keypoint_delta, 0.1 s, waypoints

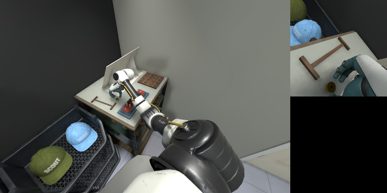R -215 554 533, 0 100 1, -100 0 7, 31, tips 15 24 124, 24 70 125, 7 70 125, -10 40 66, -22 39 60. Base. Head -46 45. Camera 603, 1 72 69, 100 -1 0

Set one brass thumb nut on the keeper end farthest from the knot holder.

R500510500494500500506500500t500505500i500495500m500495500r500500500l500500500 B500500500 E505500
